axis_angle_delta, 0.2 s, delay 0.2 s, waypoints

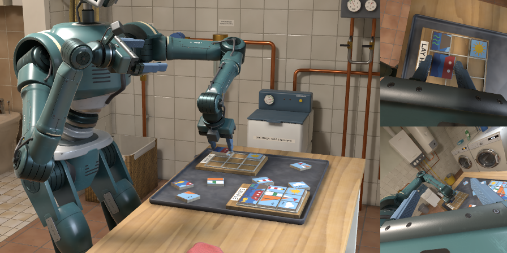R 376 -144 1218, 32 94 -10, 85 -33 -40, 110. L 356 258 870, -12 57 -81, 98 19 -1, 49. Base. Camera 1295 -1336 1426, -54 80 -26, 83 56 0

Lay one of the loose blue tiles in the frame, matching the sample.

right position: 0.0 0.0 0.0
left position: -0.7 0.0 -0.2; rotation: -0.36 -0.10 0.93 3.8; gripper: 4.8
base: 0.0 0.0 0.0
